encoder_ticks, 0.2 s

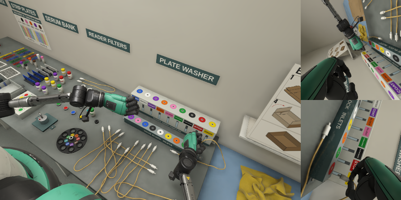R joints 15 58 -38 104 -21 -31 8, 564 -339 97, 72 -58 -39, 63 78 2, 0, tips 17 38 107, 19 51 109, 6 45 62, -10 43 55, -22 42 50. L joints 39 41 -54 122 36 -32 -58, 485 -31 240, 91 -24 -33, 25 97 -1, 6, tips 17 -32 106, 18 -62 108, 6 -44 74, -10 -40 66, -21 -39 59. Torso joints 353. Base. Camera 77 -306 754, 63 32 -70, 51 -86 7
2218,2713,1615,3231,1807,1695,2144,0,17,38,107,19,51,109,6,45,62,-10,43,55,-22,42,50,2489,2509,1435,3439,2452,1680,1389,6,17,-32,106,18,-62,108,6,-44,74,-10,-40,66,-21,-39,59,353,0,0,2048

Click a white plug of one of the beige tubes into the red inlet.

2219,2712,1614,3230,1807,1696,2143,0,18,47,103,21,43,103,6,45,62,-10,44,55,-22,42,50,2489,2509,1435,3438,2453,1680,1389,6,18,-32,106,18,-62,107,6,-44,74,-10,-39,66,-21,-39,59,353,0,0,2048
